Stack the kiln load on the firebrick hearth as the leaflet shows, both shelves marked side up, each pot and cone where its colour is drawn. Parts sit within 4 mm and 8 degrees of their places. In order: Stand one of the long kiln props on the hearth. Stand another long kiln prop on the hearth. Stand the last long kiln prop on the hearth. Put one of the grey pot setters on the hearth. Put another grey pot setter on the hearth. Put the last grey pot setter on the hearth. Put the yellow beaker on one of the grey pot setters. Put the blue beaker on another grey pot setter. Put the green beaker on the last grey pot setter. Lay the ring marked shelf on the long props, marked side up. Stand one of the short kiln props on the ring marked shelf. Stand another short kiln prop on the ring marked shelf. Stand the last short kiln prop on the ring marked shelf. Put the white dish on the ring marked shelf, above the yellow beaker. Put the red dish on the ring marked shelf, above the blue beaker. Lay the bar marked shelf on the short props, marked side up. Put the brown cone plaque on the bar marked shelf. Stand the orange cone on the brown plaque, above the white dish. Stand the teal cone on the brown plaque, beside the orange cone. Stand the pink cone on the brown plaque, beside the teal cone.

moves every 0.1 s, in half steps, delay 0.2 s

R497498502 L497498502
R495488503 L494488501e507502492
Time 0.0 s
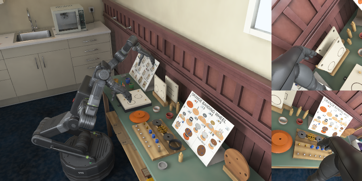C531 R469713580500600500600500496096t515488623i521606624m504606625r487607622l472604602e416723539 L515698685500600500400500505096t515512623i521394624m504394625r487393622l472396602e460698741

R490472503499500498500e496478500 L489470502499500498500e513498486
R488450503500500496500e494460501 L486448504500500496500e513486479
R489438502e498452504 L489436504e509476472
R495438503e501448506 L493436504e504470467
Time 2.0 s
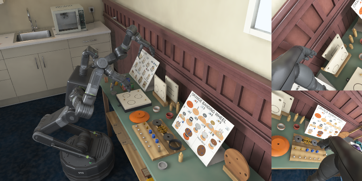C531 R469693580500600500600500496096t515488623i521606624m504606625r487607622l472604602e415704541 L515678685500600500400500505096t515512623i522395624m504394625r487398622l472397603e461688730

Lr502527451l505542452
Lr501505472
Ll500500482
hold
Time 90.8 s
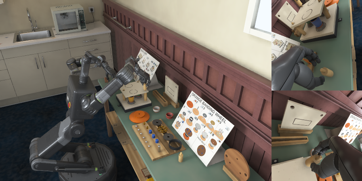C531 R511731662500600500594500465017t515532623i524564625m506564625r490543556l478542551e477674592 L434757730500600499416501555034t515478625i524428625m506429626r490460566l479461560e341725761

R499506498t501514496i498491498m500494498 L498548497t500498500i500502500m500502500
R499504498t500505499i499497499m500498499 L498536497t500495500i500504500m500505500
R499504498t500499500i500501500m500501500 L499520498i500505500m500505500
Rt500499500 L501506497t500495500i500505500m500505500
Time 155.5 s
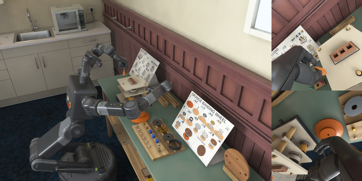C531 R512730626426509567499599485052t515513624i524580625m506581625r490541566l478539559e487711547 L470710686500600500407500463000t515462623i517443624m506455562r490457556l478458551e409685746

L567498424
L556508437
L542514457t506474488
L523514475
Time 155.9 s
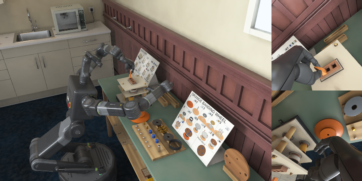C531 R512730626426509567499599485052t515513624i524580625m506581625r490541566l478539559e487711547 L483709670499600500407499463000t515462623i517443624m506455562r490457556l478458551e423680731

L508508493
hold
L497498502
hold
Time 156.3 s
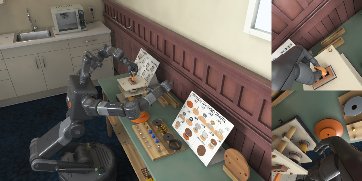C531 R512730626426509567499599485052t515513624i524580625m506581625r490541566l478539559e487711547 L488711666500600500407500463000t515462623i517443624m506455562r490457556l478458551e428680725

hold
hold
L497498502
L495498503
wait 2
Lt507475488
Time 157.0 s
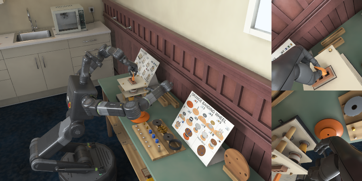C531 R512730626426509567499599485052t515513624i524580625m506581625r490541566l478539559e487711547 L488711666500600500407500463000t515462623i517443624m506455562r490457556l478458551e428681725

hold
hold
L497504502494494494500
L495510503488488488500
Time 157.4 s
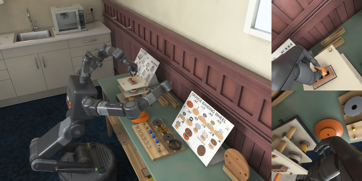C531 R512730626426509567499599485052t515513624i524580625m506581625r490541566l478539559e487711547 L488711666500600500407500463000t516462623i517443624m506455562r490457556l478458551e428681725

L493514504489490490500t505474487i505525487
L495514503
L497514499
L497514499t502473487i505526487e501502502
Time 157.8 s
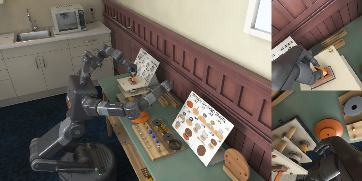C531 R512730626426509567499599485052t515513624i524580625m506581625r490541566l478539559e487711547 L488713666505600495409503458000t518462623i516443624m506455562r490457556l478458551e427682728

L497516499i506527486
L498518501t501479491i504522490
L498520501t501493497i501508497
L499520498t501501500i500499500
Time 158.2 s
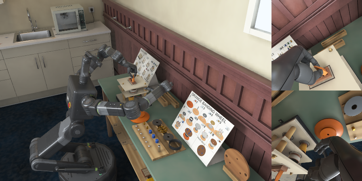C531 R511729626426509567499599485052t515513624i524580625m506581625r490541566l478539559e487711547 L488715666506600495409503458000t518461623i516443624m506455562r490457556l478458551e427682728

Lt501502501
Lt501502500i500500499
Lt501502500i500499500
Lt501502500i500498500
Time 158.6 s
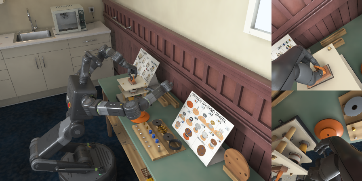C531 R512730626426509567499599485052t515513624i524580625m506581625r490541566l478539559e487711547 L488718666505600494409503458000t519463623i516441625m506455562r490457556l478458551e428683729

Lt500502500i500498500
Lt499504500m500500502r500501502l500501501
L498486504t497504501i499499501m500503504r500502506l501502505
L498464504499498498500i499498501m500500506r500501504l500501503
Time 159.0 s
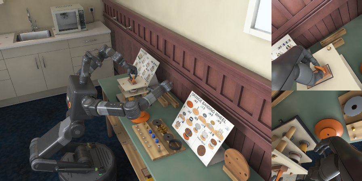C531 R512729626426509567499599485052t515513624i524580625m506581625r490541566l478539559e487711547 L488717666505600495409503458003t519465623i516439624m506455562r490457556l478458551e428683729

L494452510t497502501m500500504r500501503l501502504
L489458520t498501500m500499507r500501505l501502503
L479478543t499503500i500498500
L470502571501500502500i500498500m500500505r500500504l500500502
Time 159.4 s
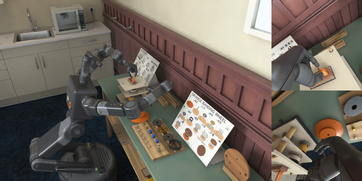C531 R512730626426509567499599485052t515513624i524580625m506581625r490541566l478539559e487711547 L488712666506600494410503457008t516469624i515436625m506456568r490459560l478460555e427681728

L460524590501502502500e448528574
L456536600501502502500l500500501
L456540600504502502500r500500501l500500502
L458544599504502502500
